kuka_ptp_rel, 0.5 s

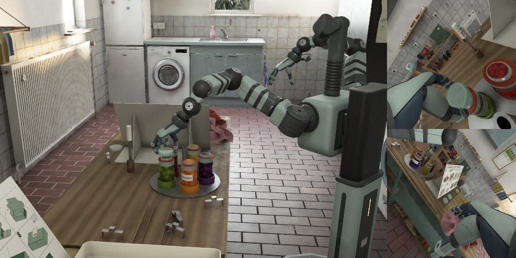R joints 154 40 81 118 57 -36 -39, 353 -58 333, 0 -1 -100, 63 78 -1, 81, tips 13 -10 103, 18 89 104, 3 90 105, -11 90 102. L joints 118 11 -98 101 -70 7 24, 348 615 164, 0 0 -100, -61 -79 0, 53, tips 13 -7 105, 20 -72 105, 5 -72 105, -8 -36 47. Torso joints 636. Base. Camera -816 1450 720, 73 -61 -31, -64 -77 0

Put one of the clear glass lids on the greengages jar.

L: PTP_REL {A1 -2.13, A2 -0.34, A3 2.21, A4 2.40, A5 1.82, A6 3.52, A7 -1.00}
L: GRIP(38.7)
